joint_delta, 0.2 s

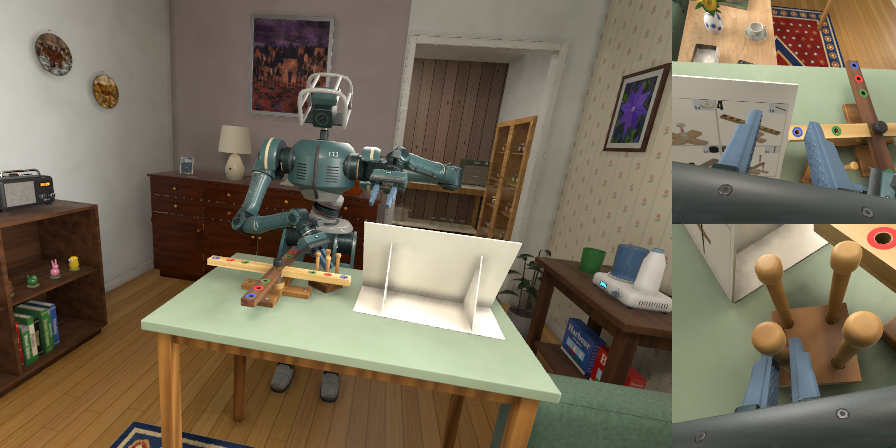R joints 30 11 -58 105 -150 64 3, 408 121 841, 33 64 -70, 89 -46 0, 11. L joints 84 81 -69 132 -112 63 43, 466 274 1092, 74 -19 -64, -25 -97 0, 42. Torso joints 385. Base. Camera 1491 283 1264, -96 -13 -24, -16 98 9

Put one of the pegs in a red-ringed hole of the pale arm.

R500500500500500500500489 B500500500
